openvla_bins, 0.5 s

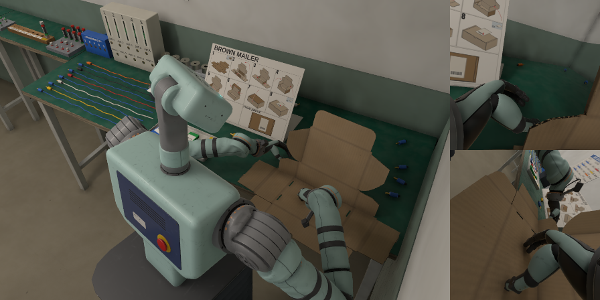R 284 189 1253, 32 56 76, -44 -62 64, 65, tips 12 -1 104, 17 79 105, 3 73 105. L 236 28 1395, 78 62 9, -38 59 -71, 38, tips 13 -14 105, 18 -65 106, 4 -64 105. Base. Camera 1037, -5 -72 -70

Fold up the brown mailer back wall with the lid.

128 128 128 128 128 128 134 129 132 128 128 125 127 128 128 128 128 128 129 128 126 130 121 128 128 128 128 128 128 128 128 128 128 128 128
